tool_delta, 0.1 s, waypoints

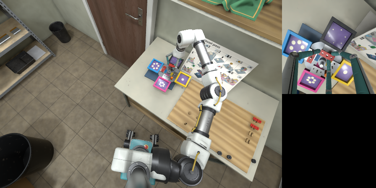R 255 846 566, 0 100 0, 86 0 -52, 36, tips 0 -41 199, 15 7 200, -15 7 199. Base. Camera 957, 0 93 36, 100 0 0

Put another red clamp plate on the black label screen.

R502502502500500500485t500506499i485494495m515493494 B500500500
